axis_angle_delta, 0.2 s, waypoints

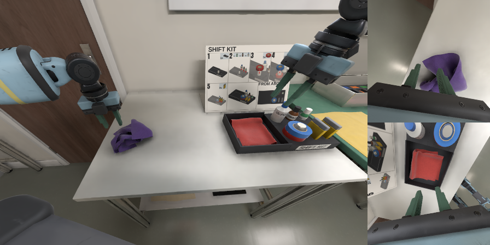R 598 -183 198, 0 20 -98, -72 -68 -14, 32. L 498 373 57, 0 0 -100, 52 -86 0, 40. Base. Head 14 43. Camera 226 20 387, 71 18 -68, 24 -97 0

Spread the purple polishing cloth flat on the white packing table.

right position: 0.0 0.1 0.0; rotation: 0.34 0.21 -0.92 1.8
left position: 0.0 0.2 -0.4; rotation: 0.63 0.22 0.74 0.2
base: 0.0 0.0 0.0
